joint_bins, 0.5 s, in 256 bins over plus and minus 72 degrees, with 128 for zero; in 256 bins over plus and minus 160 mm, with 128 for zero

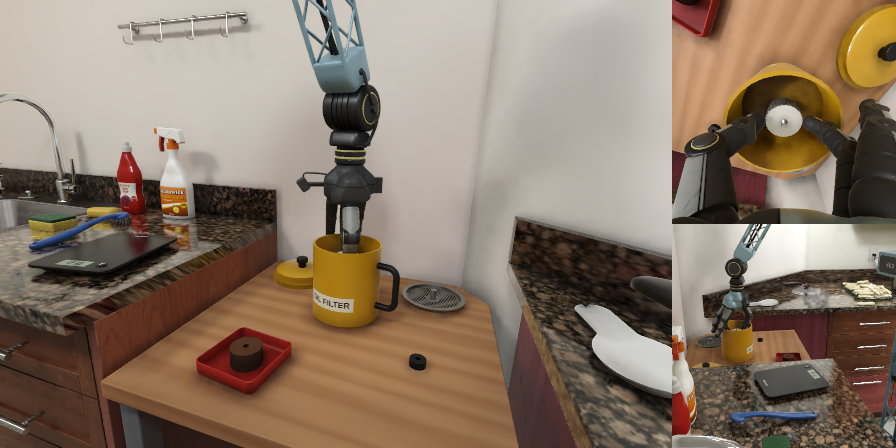R joints 57 66 11 85 -17 29 -40, 550 -563 144, 4 0 -100, 100 5 4, 51, tips 0 -38 176, 30 105 172, 0 36 178, -30 99 174. Torso joints 788. Camera -112 -523 368, 97 -2 -25, -2 -100 3

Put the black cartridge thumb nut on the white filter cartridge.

129 122 129 131 129 131 128 89 128 129 128 128 136 122 128 128 128 128 146 116 128
